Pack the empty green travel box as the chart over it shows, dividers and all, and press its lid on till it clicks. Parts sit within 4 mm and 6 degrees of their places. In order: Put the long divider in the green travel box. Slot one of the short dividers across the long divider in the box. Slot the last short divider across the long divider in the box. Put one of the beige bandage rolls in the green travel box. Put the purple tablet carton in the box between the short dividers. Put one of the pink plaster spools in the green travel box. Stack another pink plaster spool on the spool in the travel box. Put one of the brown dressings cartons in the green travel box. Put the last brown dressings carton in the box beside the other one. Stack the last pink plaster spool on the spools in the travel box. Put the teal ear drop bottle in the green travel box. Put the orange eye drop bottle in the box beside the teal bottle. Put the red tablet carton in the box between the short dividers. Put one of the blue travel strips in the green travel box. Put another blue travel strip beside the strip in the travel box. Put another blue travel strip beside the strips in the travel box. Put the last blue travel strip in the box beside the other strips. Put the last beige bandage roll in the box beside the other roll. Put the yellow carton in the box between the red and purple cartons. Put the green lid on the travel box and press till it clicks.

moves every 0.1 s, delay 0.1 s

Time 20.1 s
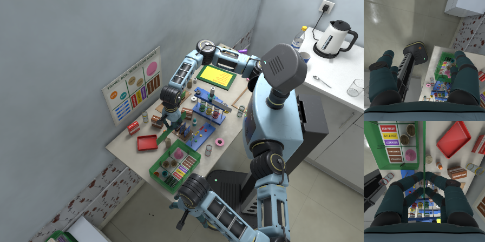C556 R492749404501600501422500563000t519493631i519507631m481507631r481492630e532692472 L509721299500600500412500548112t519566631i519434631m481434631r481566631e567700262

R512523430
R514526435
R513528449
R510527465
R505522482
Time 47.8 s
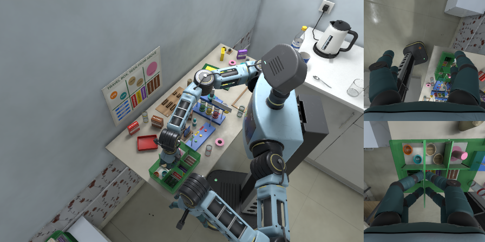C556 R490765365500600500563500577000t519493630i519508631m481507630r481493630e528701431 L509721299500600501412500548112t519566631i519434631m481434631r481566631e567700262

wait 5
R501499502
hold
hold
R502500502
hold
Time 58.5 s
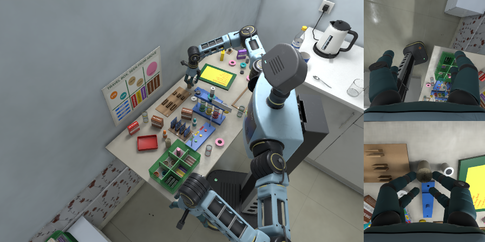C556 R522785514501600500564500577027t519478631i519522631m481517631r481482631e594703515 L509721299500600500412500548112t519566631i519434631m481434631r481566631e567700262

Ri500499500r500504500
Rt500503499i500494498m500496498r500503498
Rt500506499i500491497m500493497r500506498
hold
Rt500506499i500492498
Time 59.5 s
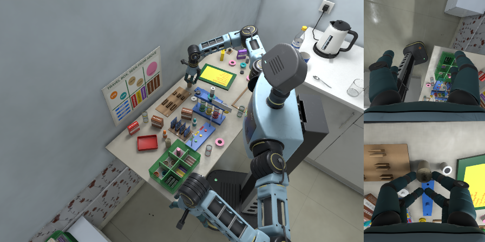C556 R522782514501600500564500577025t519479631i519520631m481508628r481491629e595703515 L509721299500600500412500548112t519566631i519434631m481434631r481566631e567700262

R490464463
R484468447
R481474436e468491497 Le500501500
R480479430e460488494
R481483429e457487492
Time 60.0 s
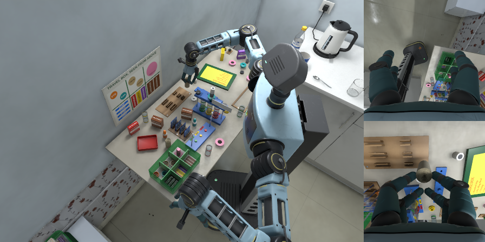C556 R517767497500600500564500577025t519479631i519520631m481507628r481491629e590701515 L509721299500600500412500548112t519566631i519434631m481434631r481566631e567700262

R483486428e453490488
R485487428
R487488427
R489489426
R491491425
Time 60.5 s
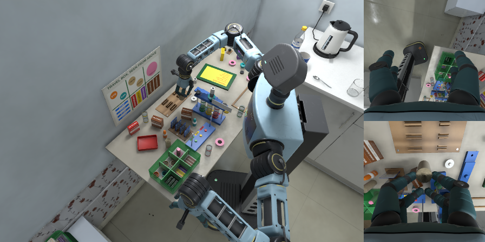C556 R508761466501600501564499577025t519479631i519520631m481507628r481491629e569696510 L509721299500600500412500548112t519566631i519434631m481434631r481566631e567700262

R494492424e449491463
R495494425e451490458
R495495425
R495496425
R495498425499500500500
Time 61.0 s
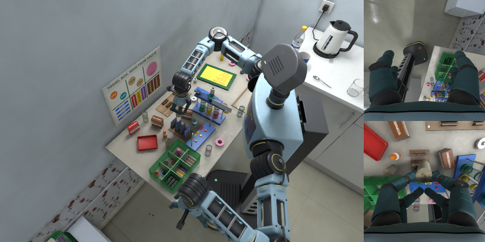C556 R503757433501600501564499577025t519479631i519520631m481507628r481491629e547692495 L509721299500600500412500548112t519566631i519434631m481434631r481566631e567700262

R494499425
R494500425
R494501424
R494503426
R495506430
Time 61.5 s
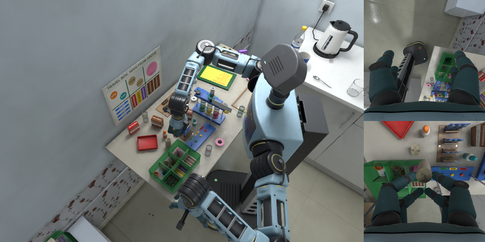C556 R499757400502600501564498577025t519479631i519520631m481507628r481491629e530692468 L509721299500600500412500548112t519566631i519434631m481434631r481566631e567700262

R496510443
R497513458
R498513477
R499511491
R500507499
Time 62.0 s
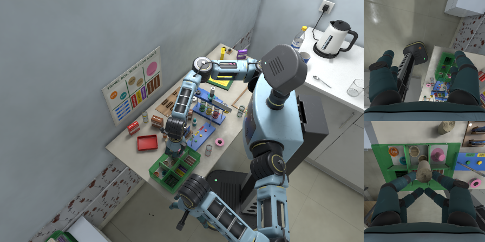C556 R497761376502600501564498577025t519479631i519520631m481507628r481491629e527696446 L509721298500600501412500548112t519566631i519434631m481434631r481566631e567700262

R501504502
R501502501
hold
hold
hold
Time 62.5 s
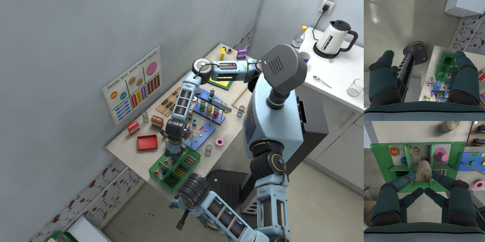C556 R497763376501600500564499577025t519479631i519520631m481507628r481491629e527697445 L509721299500600501412500548112t519566631i519434631m481434631r481566631e567700262

hold
hold
hold
R501499502
R502499503
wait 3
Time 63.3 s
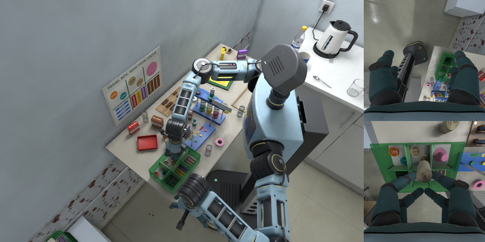C556 R497763376501600500564499577025t519479631i519520631m481507628r481491629e527697446 L509721299500600501412500548112t519566631i519434631m481434631r481566631e567700262

hold
R499505502498500496500
R496511503496500491500
R494519505494500486500
R493524505494500485500
R496528504495499488500
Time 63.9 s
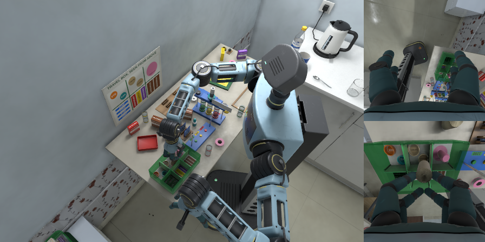C556 R495768377513599495564496577025t519479631i519520631m481507628r481491629e526701446 L509721299500600501412500548112t519566631i519434631m481434631r481566631e567700262

R498528503
R501521502
R501513501
R502506501
R501503501
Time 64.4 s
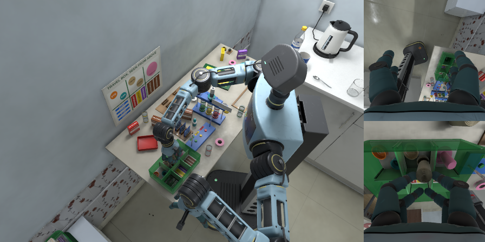C556 R494777377521597492562493578025t519479631i519520631m481507628r481491629e527709443 L509721299500600501412500548112t519566631i519434631m481434631r481566631e567700262

hold
hold
hold
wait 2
R501502501499501499500
R501505500
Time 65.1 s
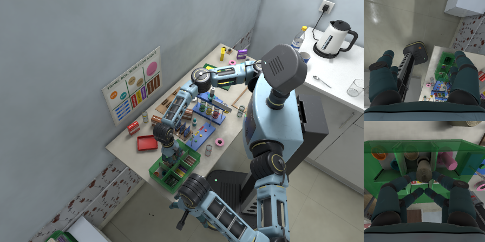C556 R494778377520598492563494578025t519479631i519520631m481507628r481491629e527709443 L509721299500600501412500548112t519566631i519434631m481434631r481566631e567700262

R501506500
R501505500500500502500
R504504500502500506500
R508503499504500511500
R511503497506500515500
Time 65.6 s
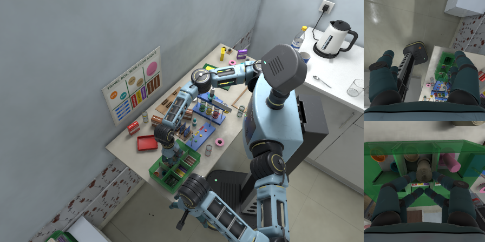C556 R494781377518598492563495577025t519479631i519520631m481507628r481491629e527710443 L509721299500600501412500548112t519566631i519434631m481434631r481566631e567700262

R512504497506500516500
R509502498505500511500
hold
hold
hold
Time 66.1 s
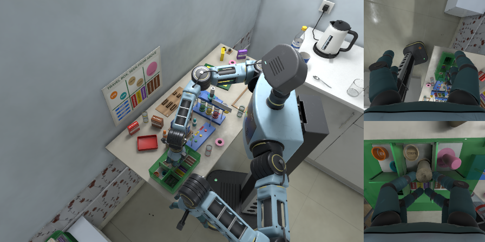C556 R497782376501600500564499577025t519479631i519520631m481507628r481491629e527706444 L509721299500600501412500548112t519566631i519434631m481434631r481566631e567700262

Rt500504499i500494499
Rt500501500i500498500
Rt500499500i500501500m500501500r500499500
Rt500497500i500503499m500503500r500496500
Rt500495500i500505500m500506501r500494501
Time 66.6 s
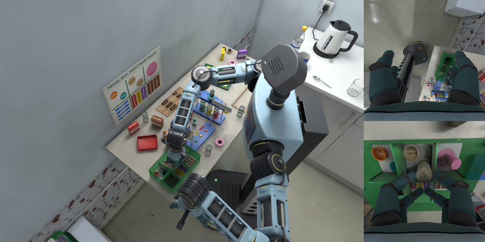C556 R497782376501600500564499577028t519478631i519522631m481508628r481490629e527706444 L509721299500600501412500548112t519566631i519434631m481434631r481566631e567700262

R501500501t500494500i500506500m500514502r500487502
Rt500498500i500503500m500514502r500488502
Ri500501500m500511502r500490501
Rm500507501
Rt500501500r500497500
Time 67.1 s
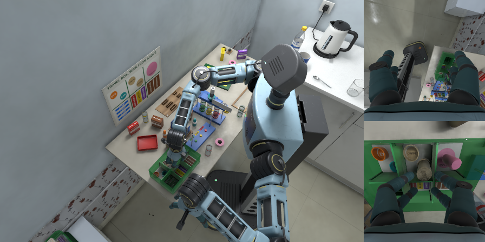C556 R497782376502600500564499577037t519473631i519527631m481523630r481477631e527707444 L509721299500600501412500548112t519566631i519434631m481434631r481566631e567700262

R501498501
R501491501r500499500
R501483501
R501478501
R501479501
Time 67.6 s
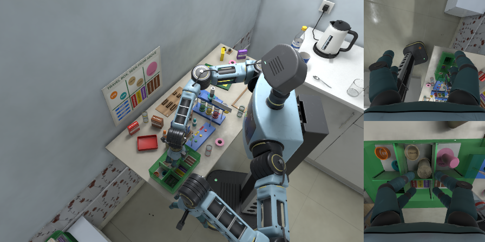C556 R497779376501600500564499577036t519474631i519527631m481525631r481474631e527705444 L509721299500600501412500548112t519566631i519434631m481434631r481566631e567700262

R501485501
hold
hold
hold
R502495512t500496500i500504500m500505500r500495500
R502490525
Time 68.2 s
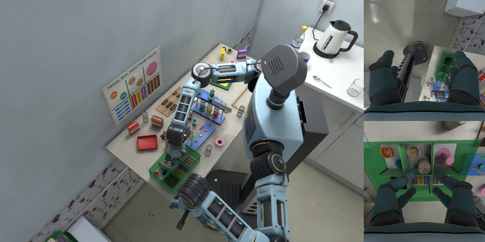C556 R497774376502600500564499577036t519474631i519527631m481525631r481474631e527703445 L509721299500600501412500548112t519566631i519434631m481434631r481566631e567700262

R501489546i500503500e502486542
R501492562e506486555
R501495575e512489565
R502498579
R502499581
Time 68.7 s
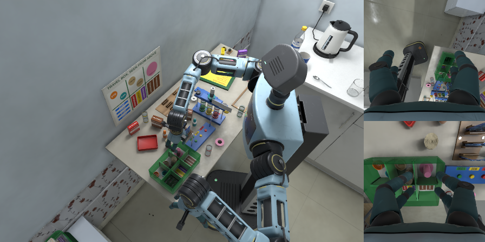C556 R497771395501600499564500577043t519470631i519530631m481530631r481470631e529698464 L509721299500600501412500548112t519566631i519434631m481434631r481566631e567700262

R502501580
R501501581
R502502581
R503503581501502500500
R505504581501503500500
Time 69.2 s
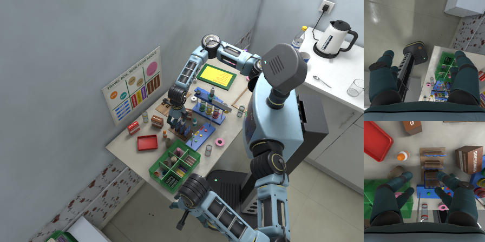C556 R498771430501600499564500577043t519470631i519530631m481530631r481470631e543697491 L509721299500600501412500548112t519566631i519434631m481434631r481566631e567700262

R508504581500505500500e546499539
R512505580500507500500
R516506579500510500500
R520506578501513500500
R524507577501517500500
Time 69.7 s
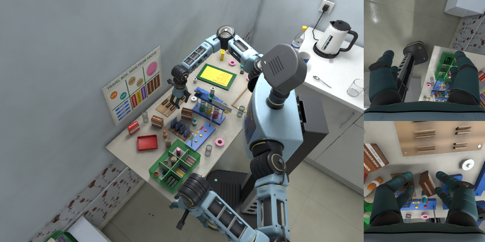C556 R503773465500600498570501571043t519470631i519530631m481530631r481470631e564698508 L509721299500600501412500548112t519566631i519434631m481434631r481566631e567700262

R528508575500520500500
R533509573500523501500
R538509571500526501500
R543510568501530501500
R547510565501533501500
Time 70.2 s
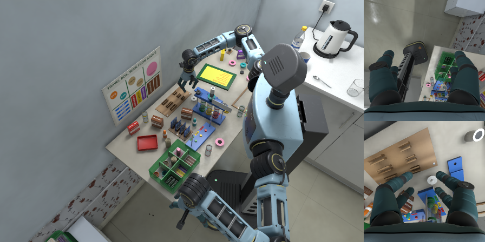C556 R516776497498600497588503547043t519470631i519530631m481530631r481470631e589701515 L509721299500600501412500548112t519566631i519434631m481434631r481566631e567700262

R551511561500536501500
R555511558500539501500
R557511555501540501500e553507488
R559510554501540501500
R558508552501539502500
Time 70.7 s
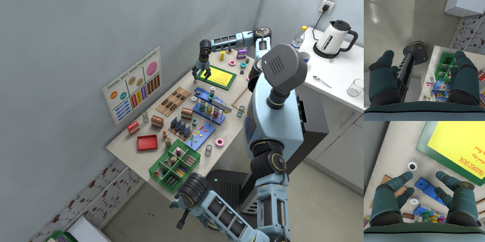C556 R539781524495600499600505493043t519470631i519530631m481530631r481470631e614704513 L509721299500600501412500548112t519566631i519434631m481434631r481566631e567700262

R559506553502538501500
R559503553502537501500
R560500553502536501500e528504485
R560497552502534501500e524505486
R560494551502532501500e518504489
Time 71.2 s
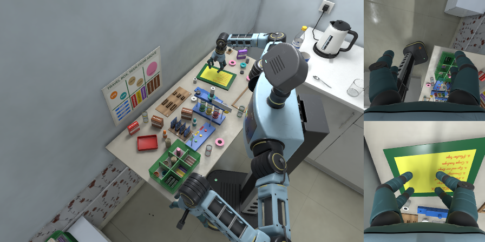C556 R565783547493600504579508440043t519470631i519530631m481530631r481470631e630706505 L509721299500600501412500548112t519566631i519434631m481434631r481566631e567700262

R559490551502529500500e512501492
R559486551502527500500e506500496
R558482550502525500500e502500498
R558480549502523500500e496499503
R558480548502521499500e489498508
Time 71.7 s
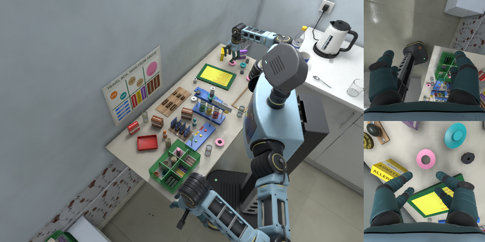C556 R592779569495600508545510411043t519470631i519530631m481530631r481470631e635707502 L509721299500600501412500548112t519566631i519434631m481434631r481566631e567700262

R554482546502519499500e482500511
R544490537502516499500e480500512
R532498527502512499500
R517504515
R507506507
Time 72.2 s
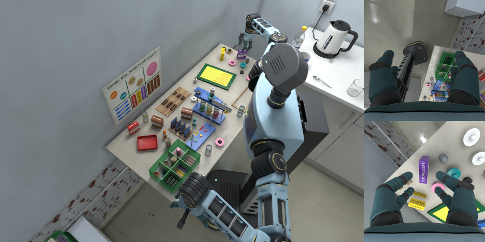C556 R615774587497599511519511402043t519470631i519530631m481530631r481470631e629707506 L509721299500600500412500548112t519566631i519434631m481434631r481566631e567700262

R501505502
R500503500
R499501499
R499500499500500500500
hold
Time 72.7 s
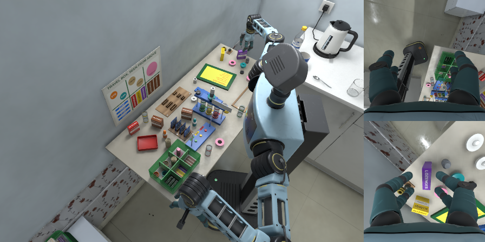C556 R617776588498599512517512402043t519470631i519530631m481530631r481470631e627708507 L509721299500600500412500548112t519566631i519434631m481434631r481566631e567700262

hold
hold
hold
R500499498
R500499497
hold
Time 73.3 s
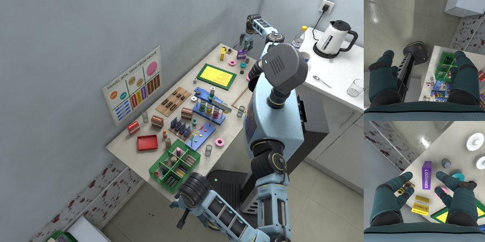C556 R616776588498599511517512402043t519470631i519530631m481530631r481470631e627708507 L509721299500600500412500548112t519566631i519434631m481434631r481566631e567700262

hold
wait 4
R498501499t500505500i500495500m500496500r500505500
R496504498
R495511498501500501500t500505500i500495500m500496500
R497517498t500504500i500496500m500496500r500504500
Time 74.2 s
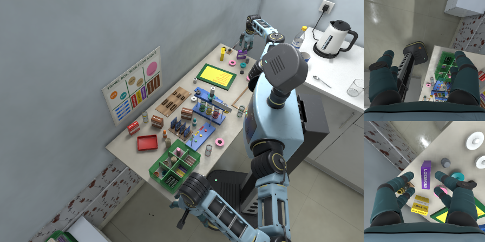C556 R616776588498599511517512402037t519474631i519527631m481528631r481473631e627708507 L509721299500600500412500548112t519566631i519434631m481434631r481566631e567700262

R499519499t500501500i500498500m500499500r500501500
R500518499t500506498i500490497m500491498r500509498
R500511499t500501500i500499500m500498500r500502500
R500505499t500504499i500493498m500494499r500507499
Rt500498501i500503501m500501501r500498501
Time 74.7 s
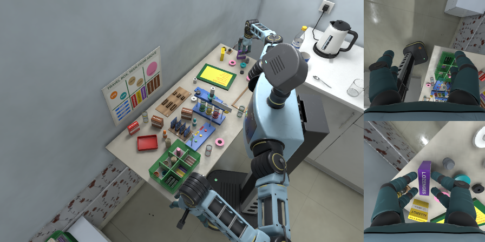C556 R615784588498599512517512402024t519479630i519519630m481521630r481479630e626710507 L509721299500600500412500548112t519566631i519434631m481434631r481566631e567700262

hold
hold
Rt500504500i500496500m500496500r500504500
Ri500496500m500496500
Rt500505500i500496500m500496500
